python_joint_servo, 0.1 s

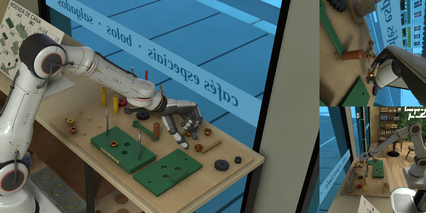R joints 4 19 112 -90 16 45, 712 -127 50, 15 -55 -82, 97 25 0, 23, tips 21 36 177, 22 98 179, 9 62 105, -14 57 94, -30 55 85. Torso joints 506. Base. Camera -379 -1063 1176, 58 58 -57, 73 -68 5
arm.servo_j([0.075, 0.337, 1.951, -1.567, 0.274, 0.783])
arm.gripper.move(0.023)
arm.move_thumb(0.021, 0.036, 0.177)
arm.move_index(0.022, 0.098, 0.179)
arm.move_middle(0.009, 0.062, 0.105)
arm.move_ring(-0.014, 0.057, 0.094)
arm.move_little(-0.030, 0.055, 0.085)
torso.move(0.506)
base.move(0.000, 0.000, 0.000)

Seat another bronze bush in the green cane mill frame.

arm.servo_j([0.062, 0.317, 1.949, -1.472, 0.290, 0.687])
arm.gripper.move(0.029)
arm.move_thumb(0.021, 0.032, 0.177)
arm.move_index(0.021, 0.101, 0.178)
